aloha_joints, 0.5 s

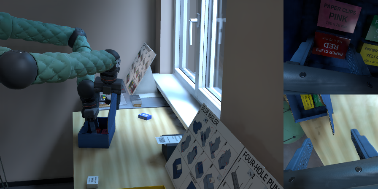R joints 88 45 -97 109 95 -72 -22, 722 -124 216, -6 22 -97, 99 -9 -9, 73. L joints 75 38 -105 115 58 -71 79, 649 76 21, 17 -2 -99, -10 -100 0, 59. Torso joints 722. Base. Camera 835 -1845 798, 2 95 -30, 100 -2 0
[1.313, 0.659, -1.838, 2.005, 1.004, -1.246, 1.387, 0.54, 1.542, 0.788, -1.698, 1.908, 1.653, -1.264, -0.377, 0.66, 0.722, 0.000, 0.000, 0.000]

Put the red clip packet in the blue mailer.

[1.312, 0.659, -1.838, 2.004, 1.005, -1.247, 1.387, 0.65, 1.545, 0.784, -1.700, 1.906, 1.652, -1.271, -0.374, 0.36, 0.722, 0.000, 0.000, 0.000]
